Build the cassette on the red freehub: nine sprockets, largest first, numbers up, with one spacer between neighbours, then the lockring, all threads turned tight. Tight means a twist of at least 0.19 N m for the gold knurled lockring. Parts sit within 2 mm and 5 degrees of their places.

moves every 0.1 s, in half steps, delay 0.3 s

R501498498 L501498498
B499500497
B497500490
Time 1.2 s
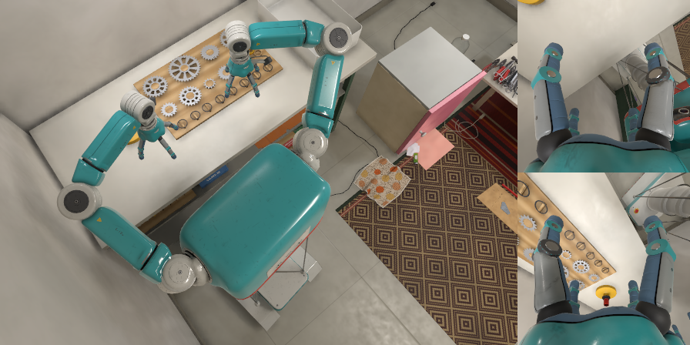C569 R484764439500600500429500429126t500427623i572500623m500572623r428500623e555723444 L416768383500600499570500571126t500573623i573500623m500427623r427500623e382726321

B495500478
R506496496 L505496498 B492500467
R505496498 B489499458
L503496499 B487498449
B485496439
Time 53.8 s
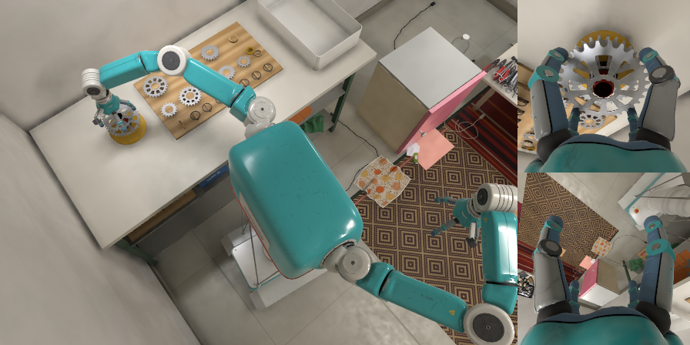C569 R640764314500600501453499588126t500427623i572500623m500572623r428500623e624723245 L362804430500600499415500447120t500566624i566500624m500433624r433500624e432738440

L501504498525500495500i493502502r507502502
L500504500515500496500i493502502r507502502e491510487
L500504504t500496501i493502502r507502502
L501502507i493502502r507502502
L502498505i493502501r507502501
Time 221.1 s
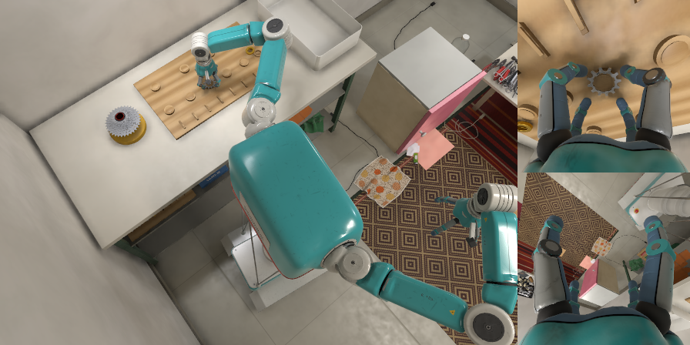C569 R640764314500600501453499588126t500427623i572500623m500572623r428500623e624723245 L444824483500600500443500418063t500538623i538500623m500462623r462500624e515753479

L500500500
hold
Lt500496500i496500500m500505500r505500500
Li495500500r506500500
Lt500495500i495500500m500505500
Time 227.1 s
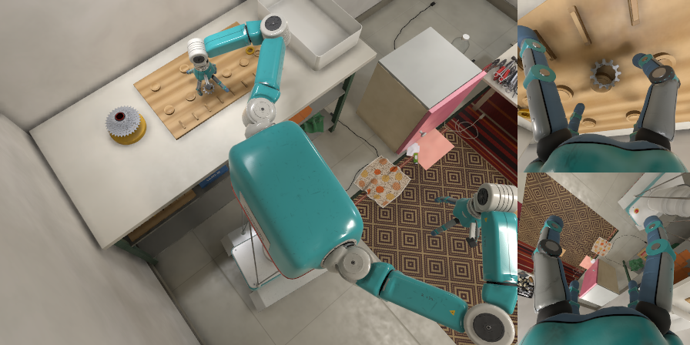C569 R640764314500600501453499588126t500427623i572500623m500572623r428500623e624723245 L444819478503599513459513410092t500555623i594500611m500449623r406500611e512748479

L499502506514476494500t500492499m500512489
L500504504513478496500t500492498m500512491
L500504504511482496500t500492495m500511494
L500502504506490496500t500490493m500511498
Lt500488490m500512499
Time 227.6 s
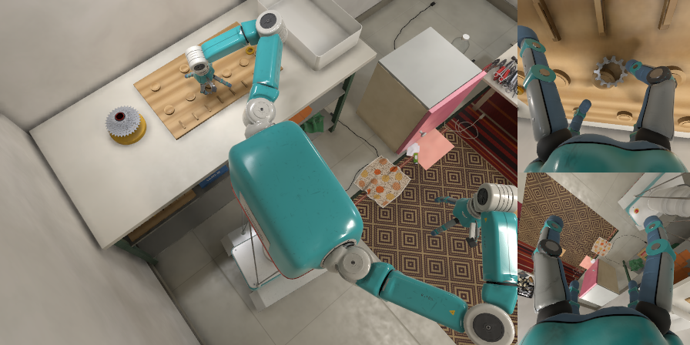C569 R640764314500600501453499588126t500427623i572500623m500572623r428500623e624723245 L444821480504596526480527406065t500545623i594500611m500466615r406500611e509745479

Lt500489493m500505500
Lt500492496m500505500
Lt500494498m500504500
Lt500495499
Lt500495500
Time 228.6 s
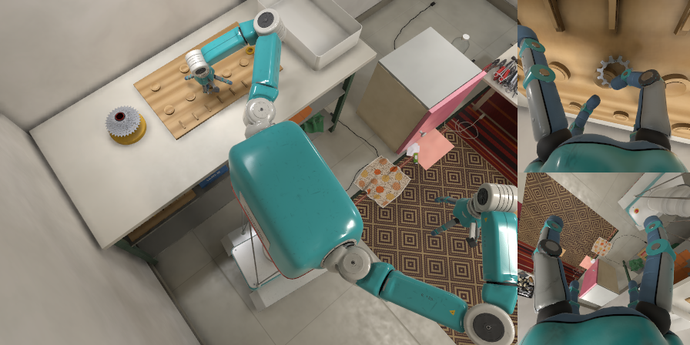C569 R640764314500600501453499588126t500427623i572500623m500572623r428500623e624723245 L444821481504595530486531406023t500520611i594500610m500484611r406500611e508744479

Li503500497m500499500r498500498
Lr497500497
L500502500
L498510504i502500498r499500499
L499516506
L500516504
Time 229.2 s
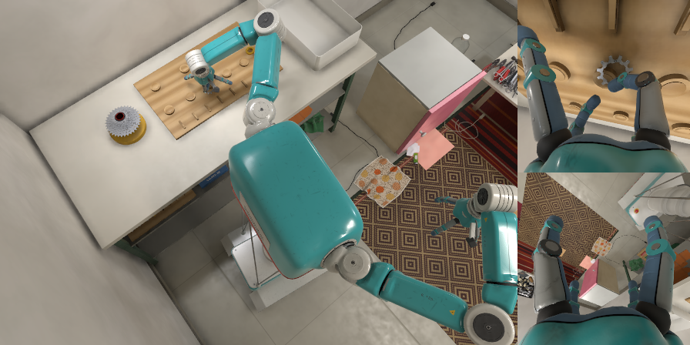C569 R640764314500600501453499588126t500427623i572500623m500572623r428500623e624723245 L444822481504595530486531406020t500517611i594500611m500484611r404500609e508744479

L500512504
L500510504
L499506502i502500498
L500504500e504512502
L500504500e504512502
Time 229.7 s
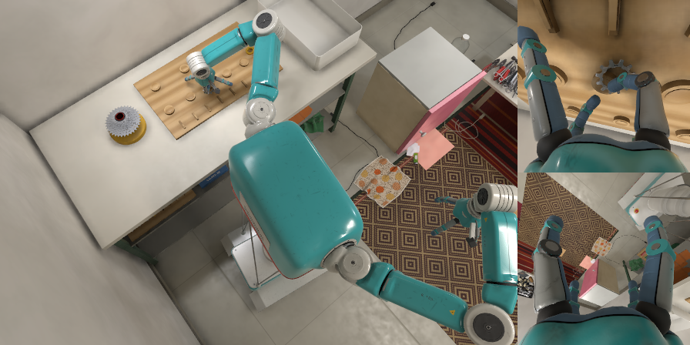C569 R640764314500600501453499588126t500427623i572500623m500572623r428500623e624723245 L444826482504595530486531406020t500516611i593500611m500484611r404500608e507746479

L499502502i502500498e502504501
Le500498500
Li502500498
Li504500496
hold
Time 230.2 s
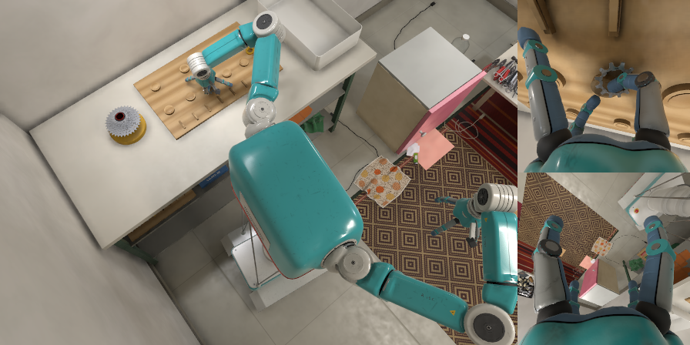C569 R640764314500600501453499588126t500427623i572500623m500572623r428500623e624723245 L444827482504595530486530406019t500516611i592500612m500484611r404500608e507747480

Lt500496500m500505500
hold
Lt500496500m500505500
Lt500496501m500505500
Lm500505500
Lt500496501m500505500
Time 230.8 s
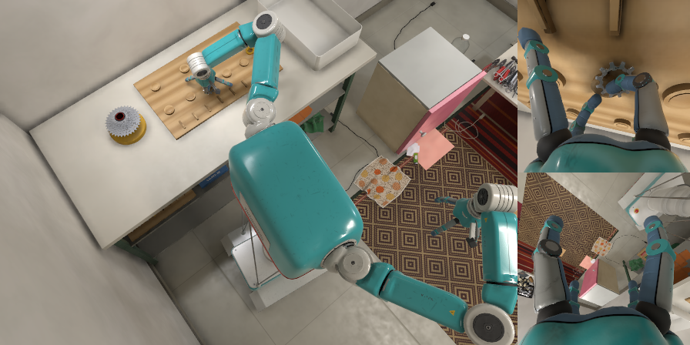C569 R640764314500600501453499588126t500427623i572500623m500572623r428500623e624723245 L444827483504595530486530406011t500512610i592500612m500488611r404500608e507747480

Lt500496501m500505500
L500500500t500500499m500502499
Lt500498497i503500497m500507494r502500502
Lt500496496i501500500m500511491r505500504
Lt500494496i497500502m500512490r505500504
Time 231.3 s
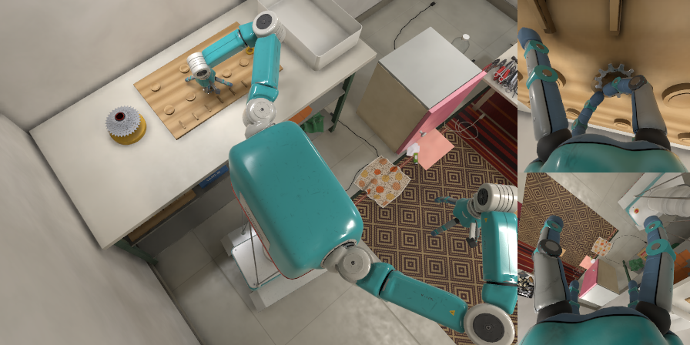C569 R640764314500600501453499588126t500427623i572500623m500572623r428500623e624723245 L444827482504595530486531406004t500508611i592500612m500491613r404500608e507747480

Li496500503r505500504
Li495500504r505500504
Li494500504r505500504
Lr506500504
L498498499r506500504
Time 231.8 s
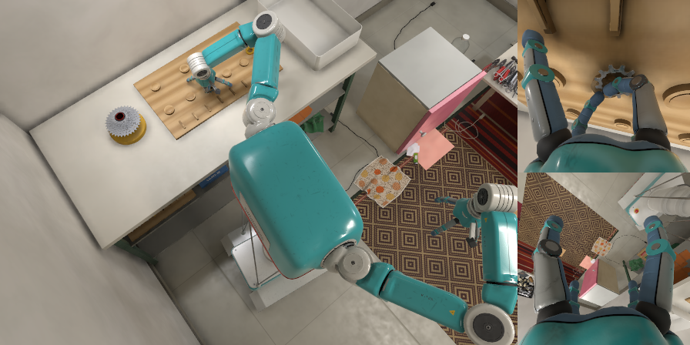C569 R640764314500600501453499588126t500427623i572500623m500572623r428500623e624723245 L444827483504595530486531406004t500509610i589500615m500491612r410500613e507747480

L498496499i496500502r506500504
L499492497i496500502r506500503
L499488497i496500502m500512490
L498486495i496500502r503500502
L498484495i496500502r504500502
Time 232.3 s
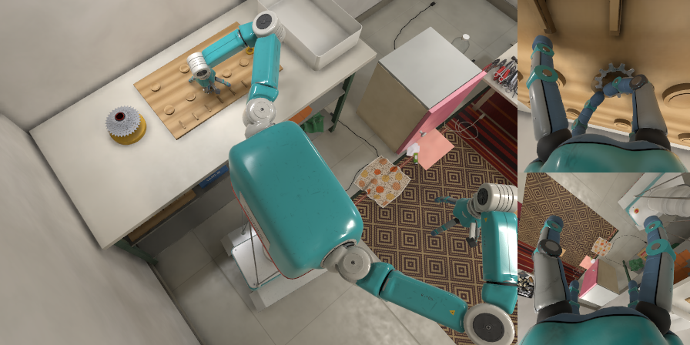C569 R640764314500600501453499588126t500427623i572500623m500572623r428500623e624723245 L444827482504595530486531406004t500509611i582500619m500492612r418500619e507747480

L498480495
L498480495t500493495i497500501m500511491r501500500
L498484495r501500500
L499490497
hold
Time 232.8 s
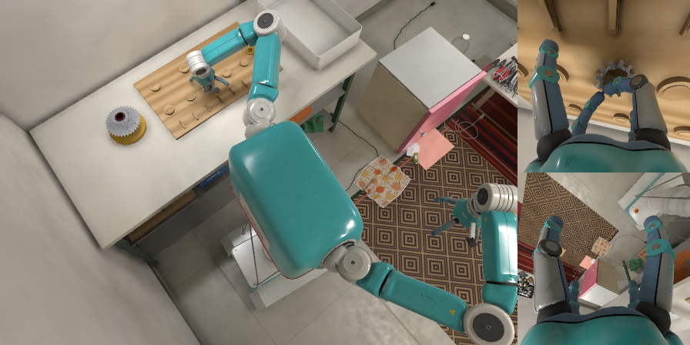C569 R640764314500600501453499588126t500427623i572500623m500572623r428500623e624723245 L444822481504595530486531406004t500510612i577500621m500492611r424500622e508745479

Lt500491492m500507496r501500500
hold
Lm500506498
hold
hold
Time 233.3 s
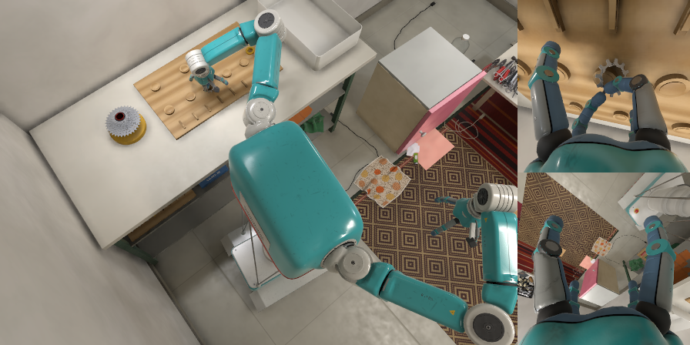C569 R640764314500600501453499588126t500427623i572500623m500572623r428500623e624723245 L444821481504595530486531406003t500510613i575500622m500495608r425500622e508745479

hold
Lt500490490m500505498
L498498499495498502500
L498502504483500503500
L499504506473500505500m500504500
L499506506469500505500
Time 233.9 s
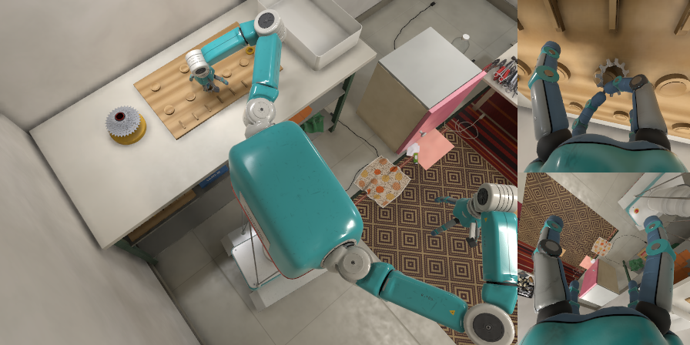C569 R640764314500600501453499588126t500427623i572500623m500572623r428500623e624723245 L444821481504595530486530406003t500510613i575500622m500495609r425500622e509745479

L499508506469500505500
L499510506469500505500m500508496
L499510506469500505500t500497499m500511491
L500510509469500505500
L500508509471500504500t500497500
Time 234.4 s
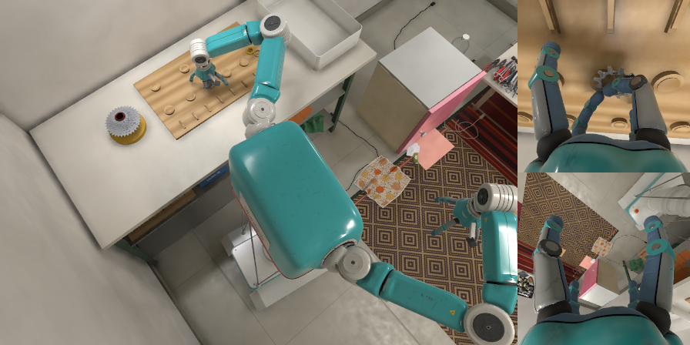C569 R640764314500600501453499588126t500427623i572500623m500572623r428500623e624723245 L444824482500600504486504401000t500504606i575500622m500494611r425500622e514751479

hold
hold
Lt500496498m500510492
L498498499500500500500t500497499i498500501m500508494r502500501
Lt500500501m500503498
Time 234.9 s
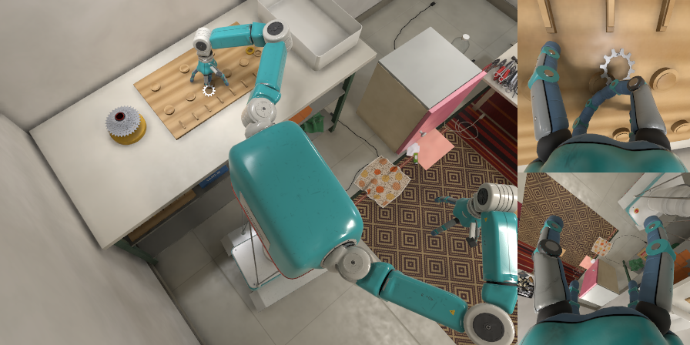C569 R640764314500600501453499588126t500427623i572500623m500572623r428500623e624723245 L444826483497598482486482403000t500504608i575500622m500495611r425500622e515756479

Lt500501501i504500498m500502498r496500499
Li508500496r492500497
Li509500496r491500496
L500496500i507500496r494500496
L500492500i505500497r496500497
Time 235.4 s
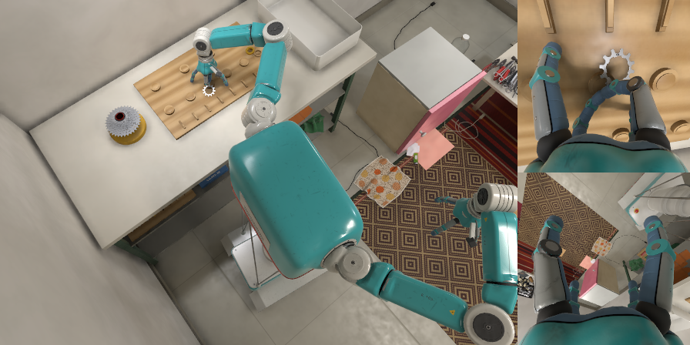C569 R640764314500600501453499588126t500427623i572500623m500572623r428500623e624723245 L444826483497598482486482403000t500505609i577500621m500495611r422500621e515757479

L500490500500502500500r497500498
L498490499500506500500
L498490499501510498500r498500499
L500490500501516498500
L500490500501520498500
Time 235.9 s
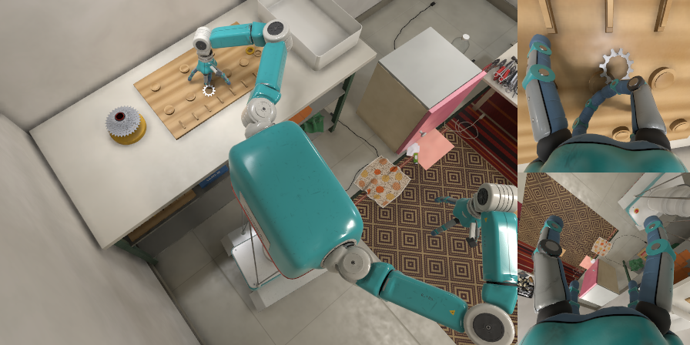C569 R640764314500600501453499588126t500427623i572500623m500572623r428500623e624723245 L444825483497598482485482403000t500505609i585500617m500495611r415500617e515756479

L498490499502524496500i501500500
L499490497504526497500
L499492497504528497500
L500492496502530496500t500499501i500500499m500504498
L498492495502532496500i501500499
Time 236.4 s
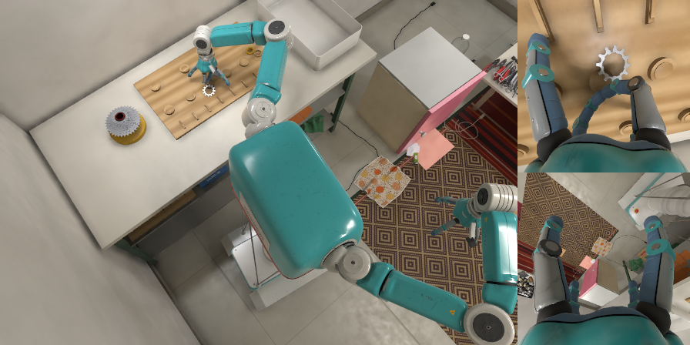C569 R640764314500600501453499588126t500427623i572500623m500572623r428500623e624723245 L444822483496599485465484408000t500505609i587500616m500495611r414500616e516754479

L499494493504534497500t500499500i501500499
L499494493504534497500t500499500i501500500m500504497
L499494493502536496500i499500500
L500494491503536495500
L497492492503536495500i500500499
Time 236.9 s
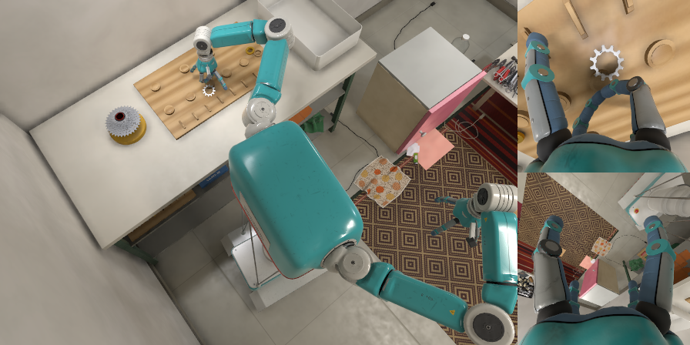C569 R640764314500600501453499588126t500427623i572500623m500572623r428500623e624723245 L444821482494599488438487422000t500505610i588500615m500495612r414500616e517751478

L497492492504538497500i501500500
L499494493504536497500
L499494493502536496500
L497494492503536495500i499500500
L498496490504536496500i501500499
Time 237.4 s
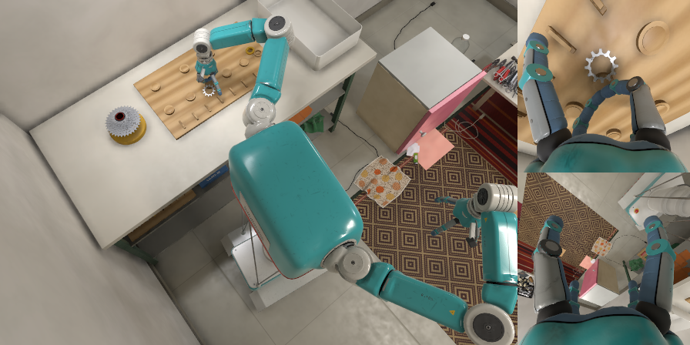C569 R640764314500600501453499588126t500427623i572500623m500572623r428500623e624723245 L444820480495600493415492449000t500505610i588500615m500495612r414500616e517747478

L500496491504534497500i501500499
L499496493502532496500t500500499i499500500
L497498492502532496500i499500501
L498498490502530496500
L498496490504528497500m500503497
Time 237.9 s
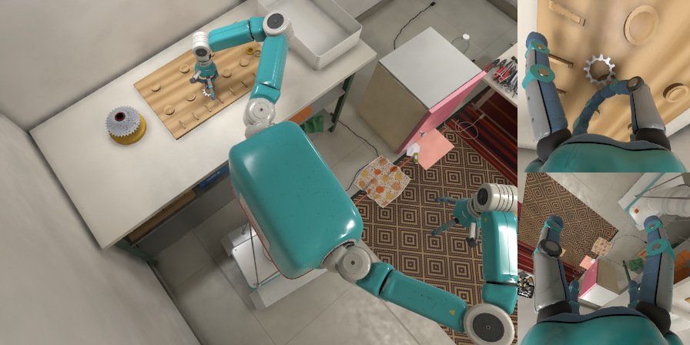C569 R640764314500600501453499588126t500427623i572500623m500572623r428500623e624723245 L444819478496600496403496476000t500505610i587500615m500495612r414500616e515744478

L500496491504526497500
L499498493501522498500t500499500i501500499
L497498492501520498500
L499498493501514498500i501500499
Li499500500
